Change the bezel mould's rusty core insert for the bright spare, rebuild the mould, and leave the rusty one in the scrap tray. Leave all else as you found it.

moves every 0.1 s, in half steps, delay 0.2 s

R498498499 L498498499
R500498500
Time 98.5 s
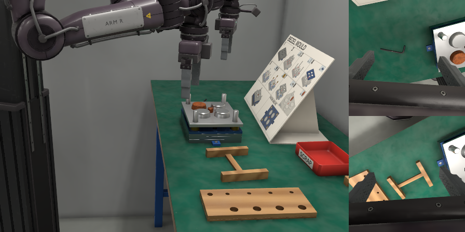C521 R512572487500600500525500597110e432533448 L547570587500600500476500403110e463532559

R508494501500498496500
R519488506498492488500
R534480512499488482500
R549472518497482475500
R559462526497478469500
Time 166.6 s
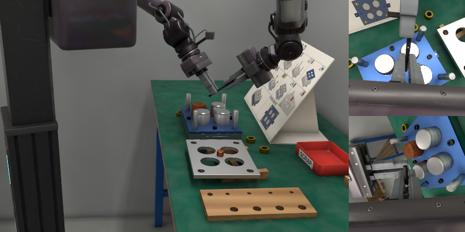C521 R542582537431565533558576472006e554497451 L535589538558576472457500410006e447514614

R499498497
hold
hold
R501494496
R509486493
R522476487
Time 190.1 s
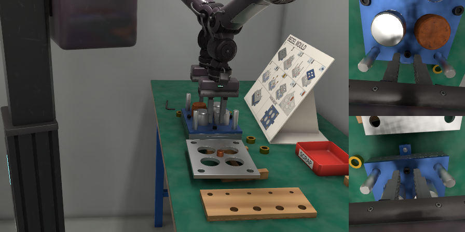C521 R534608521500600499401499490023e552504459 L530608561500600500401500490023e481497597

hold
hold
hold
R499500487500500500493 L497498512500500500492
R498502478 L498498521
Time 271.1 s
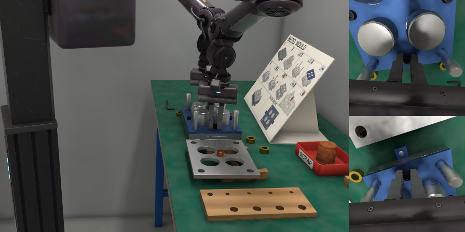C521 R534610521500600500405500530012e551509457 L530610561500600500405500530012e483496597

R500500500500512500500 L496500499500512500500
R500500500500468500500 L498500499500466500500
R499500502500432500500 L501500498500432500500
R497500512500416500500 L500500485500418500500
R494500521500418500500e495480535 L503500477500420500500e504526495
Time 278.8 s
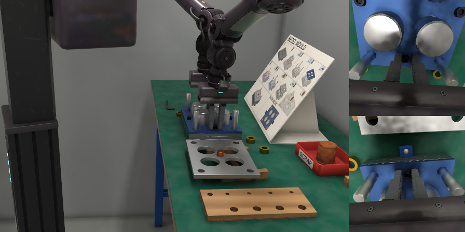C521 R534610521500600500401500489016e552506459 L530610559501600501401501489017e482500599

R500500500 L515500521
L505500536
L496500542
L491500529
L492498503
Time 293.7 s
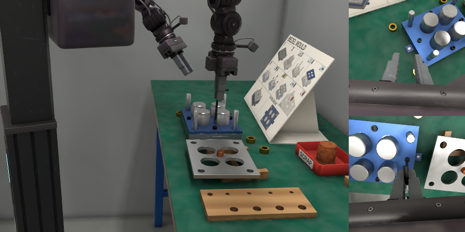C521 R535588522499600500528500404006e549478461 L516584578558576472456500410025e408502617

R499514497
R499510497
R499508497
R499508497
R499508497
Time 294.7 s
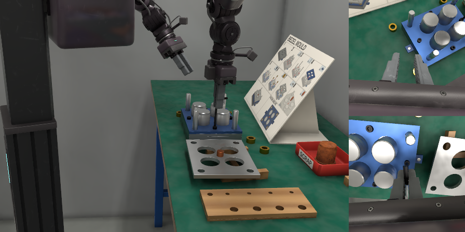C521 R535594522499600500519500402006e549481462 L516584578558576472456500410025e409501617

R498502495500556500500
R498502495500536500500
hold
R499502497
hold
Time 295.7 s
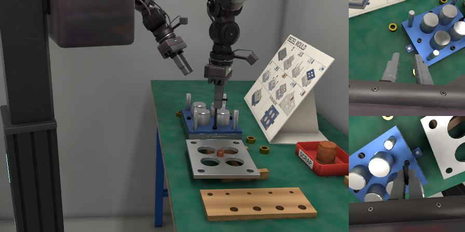C521 R535594521500600499452499412006e551487459 L516584578558576472456500410025e409501617

hold
R498502499
R498502499502500501500
R498502499502488501500
R498500499502476501500e495488507
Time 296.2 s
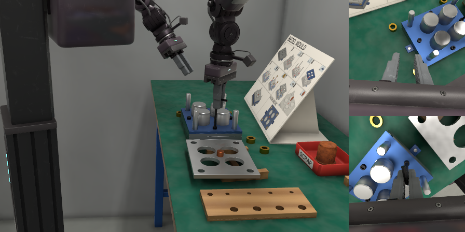C521 R535594521500600500445499417006e551488459 L516584578558576472456500410025e409501617

R498490499500482500500
R499474497500488500500
R499450497500478500500
R497438501500460500500
R494444526500442500500
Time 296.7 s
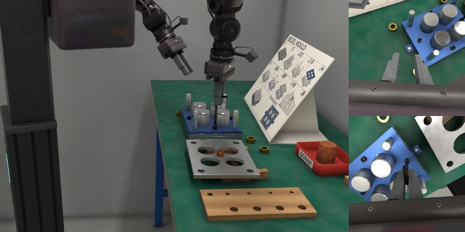C521 R535589521499600500461500408006e550483458 L516584578558576472456500410025e408502616

R493458555500428500500
R490478580500422500500
R487494592502422501500e462486590 L500500500
R487498596502422501500
R488498594502422501500
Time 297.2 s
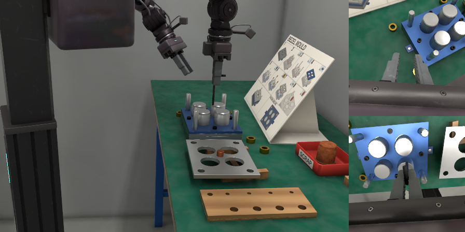C521 R533580538499600499526499403006e544475473 L516584578558576472456500410025e408502617

R488500588502428501500
R490500580503436499500
R491514555503454499500e467530551
R494530530502474501500e487546532
R499536508502488501500e500548517
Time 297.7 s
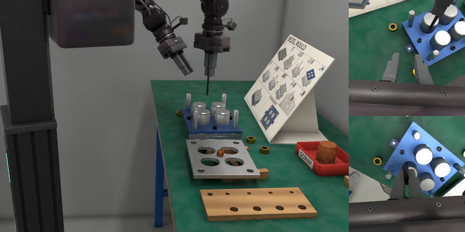C521 R530581560500600499577500436006e531477493 L516584578558576472456500410025e409501617

R501530498e503540510
R500518496e502526505
Re498512506
R497498497
hold
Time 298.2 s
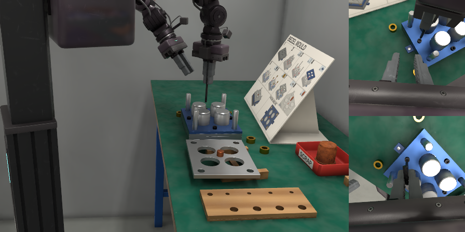C521 R531588562499600500580500440006e532485494 L516584578558576472456500410025e409501617

R499500497
R500512496
R500522496500498500500e500524504
R500522496e500532506
R500516496e501524503
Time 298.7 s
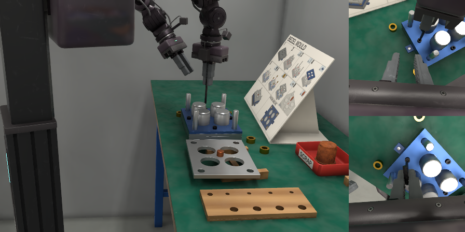C521 R530590562500600500580500441006e532487494 L516584578558576472456500410025e409501617

R500510496e499514504
R497506497e495512507
R499506497
R499508497
hold
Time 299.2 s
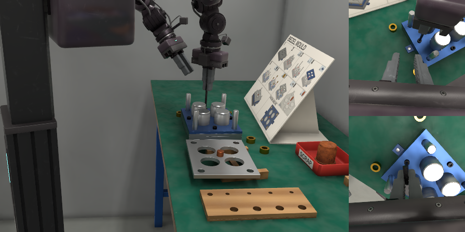C521 R531594562500600499581500441006e533491495 L516584578558576472456500410025e409501617

hold
R500502496500526500500
R500502496500550500500
R500502496500560500500
R500502496500558500500
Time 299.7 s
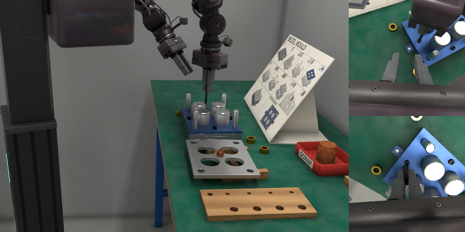C521 R531594562500600499569500427006e533493494 L516584578558576472456500410025e409501617

R498502495500538500500
hold
hold
R497502497501490503500
R497500497501478503500
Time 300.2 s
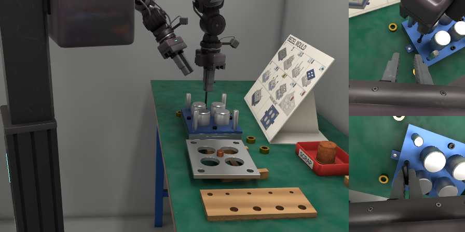C521 R531594561500600499548499412006e534495494 L516584578558576472456500410025e409501617

R497488497500484500500
R497472497500492500500
R498444495500494500500
R494428487500492500500
R473442459500486500500
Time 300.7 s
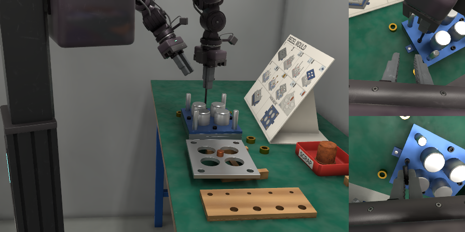C521 R531588561500600500558500419006e535490492 L516584578558576472456500410025e409501617

R455468430500482500500
R445486416500482500500e532476448
R447496416499482502500
R459514436499486502500
R474530462499492502500
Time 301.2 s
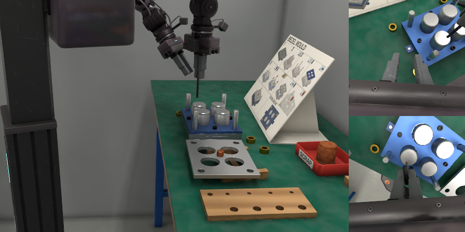C521 R519580545500600500570500429006e542482480 L516584578558576472456500410025e409502617

R488538482
R496532494
R499518497
R499506497501500498500
hold
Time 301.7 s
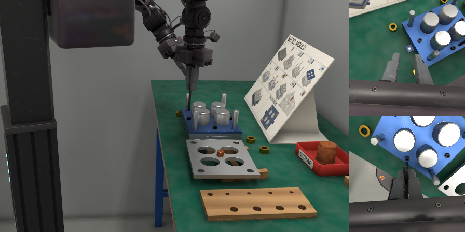C521 R516588540499600499572500431006e543487479 L516584578558576472456500410025e409501617

hold
R501510496
R501522496500502500500
R499524497
R499516497
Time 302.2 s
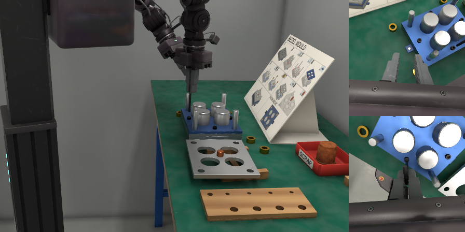C521 R516590540500600499572500431006e543488480 L516584578558576472456500410025e409501617

R499510497
R499508497
R499508497
R500506496
hold
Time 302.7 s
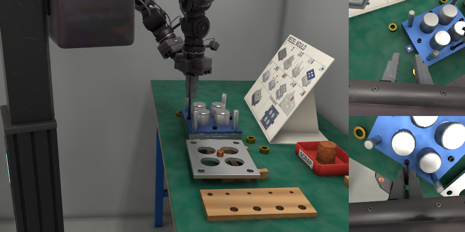C521 R516594540500600500572500430006e543490480 L516584578558576472456500410025e409501617

R499502497
hold
hold
R500502496500526500500
R500502496500550500500
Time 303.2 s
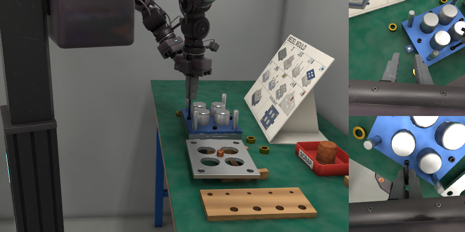C521 R516594540500600500572500430006e543491480 L516584578558576472456500410025e409501617

R500502496500560500500
R500502496500558500500
R500502496500538500500
hold
hold
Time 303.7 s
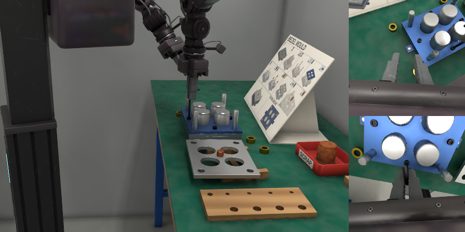C521 R516594540500600500536500407006e544495479 L516584578558576472456500410025e409501617

R499502497500490500500
R499500497500478500500
R499490497500482500500e496484505
R499474497500492500500
R499448497500496500500
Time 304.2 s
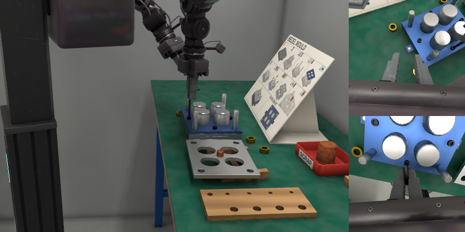C521 R516594540500600500545500410006e544493479 L516584578558576472456500410025e409502617

R505434498500494500500e500448489
R536442502500490500500e496440490
R569462506500486500500e500458485
R589480510499486502500e502476486
R597492511500488500500
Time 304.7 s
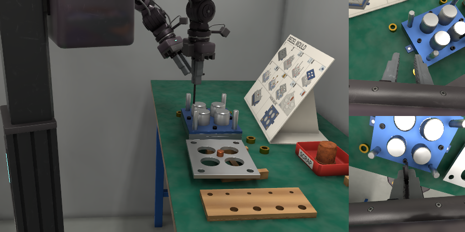C521 R524580541500600499552500414006e544481476 L516584578558576472456500410025e409501617

R595498510501488498500
R587502509503488499500e501510503
R561516505502490501500e501520507
R534532501e502530512
R513536499501498498500e498526514
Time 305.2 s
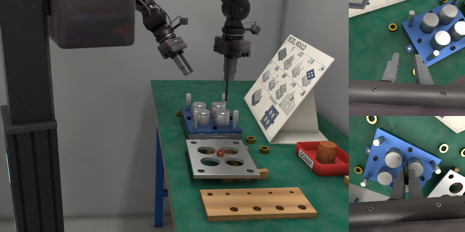C521 R548581543499600500561500421006e544482475 L516584578558576472456500410025e408502617

R501530498
R497516497
hold
hold
R499498497
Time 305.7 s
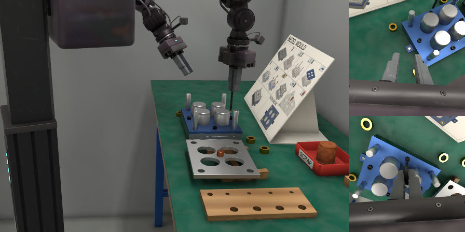C521 R549588544500600500562500421006e545485476 L516584578558576472456500410025e408502617

R499500497
R499512497
R501522496
R501522496
R499514497
R497510497
